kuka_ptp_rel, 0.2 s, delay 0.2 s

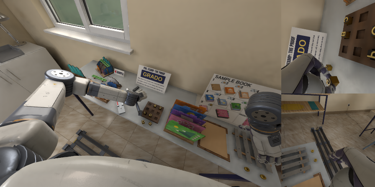R joints -21 119 4 139 -90 93 34, 298 -431 1007, 30 -27 -92, -86 -49 -14, 96, tips 15 -12 123, 21 106 124, 4 106 125, -13 107 122, -28 104 102. L joints 77 33 -113 105 17 -53 48, 562 96 827, 38 32 -87, -65 76 0, 5, tips 15 -32 124, 16 -60 125, 7 -44 64, -10 -41 57, -22 -41 52. Torso joints 719. Base. Head 10 50. Camera 126 13 1426, 63 11 -77, 17 -99 0

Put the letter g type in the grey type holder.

R: PTP_REL {A1 0.23, A2 0.01, A3 -0.05, A4 0.03, A5 0.11, A6 0.09, A7 -0.07}
L: PTP_REL {A1 3.33, A2 2.04, A3 -4.08, A4 -0.62, A5 0.51, A6 10.00, A7 -4.99}
L: GRIP(0.0)
L: SET_index({index_x 0.0, index_y -1.0, index_z 0.0})
L: SET_ring({ring_x 0.1, ring_y -1.1, ring_z -0.9})
L: SET_little({little_x -0.4, little_y -0.3, little_z -1.2})
